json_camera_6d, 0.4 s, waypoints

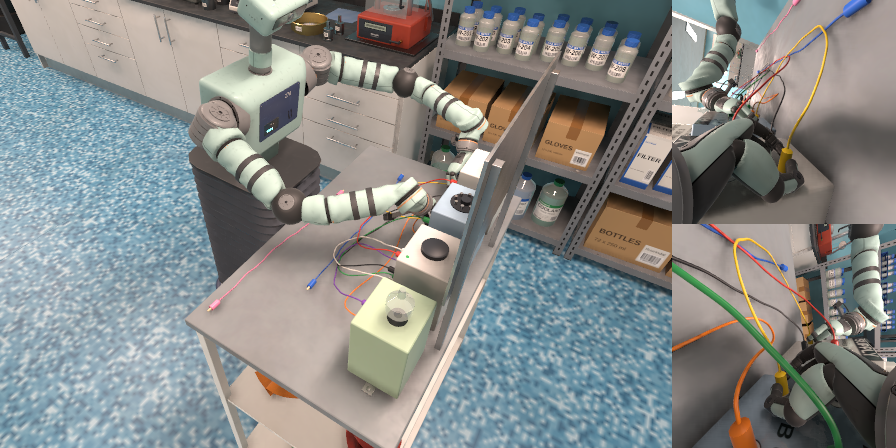R 277 4 1198, 47 75 47, 35 -64 68, 4, tips 19 28 90, 15 51 92, 5 38 53. L 376 -102 1316, 28 89 37, 74 -45 50, 4, tips 19 -28 90, 15 -51 92, 6 -37 52. Base. Camera 864, 1 -73 -68
{"right": {"position": [0.277, 0.004, 1.198], "rotation": [-0.813, 0.157, 0.561, 0.349, -0.640, 0.685], "gripper": 0.004, "thumb": [0.019, 0.028, 0.090], "index": [0.015, 0.051, 0.092], "middle": [0.005, 0.038, 0.053]}, "left": {"position": [0.376, -0.102, 1.316], "rotation": [-0.607, -0.133, 0.783, 0.743, -0.445, 0.500], "gripper": 0.004, "thumb": [0.019, -0.028, 0.090], "index": [0.015, -0.051, 0.092], "middle": [0.006, -0.037, 0.052]}, "base": [0.000, 0.000, 0.000]}

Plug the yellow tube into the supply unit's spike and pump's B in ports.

{"right": {"position": [0.276, 0.004, 1.199], "rotation": [-0.814, 0.156, 0.560, 0.349, -0.640, 0.685], "gripper": 0.010, "thumb": [0.015, 0.023, 0.090], "index": [0.014, 0.055, 0.092], "middle": [0.005, 0.036, 0.059]}, "left": {"position": [0.375, -0.102, 1.316], "rotation": [-0.609, -0.134, 0.782, 0.742, -0.446, 0.501], "gripper": 0.011, "thumb": [0.016, -0.023, 0.090], "index": [0.014, -0.056, 0.091], "middle": [0.006, -0.037, 0.059]}, "base": [0.000, 0.000, 0.000]}
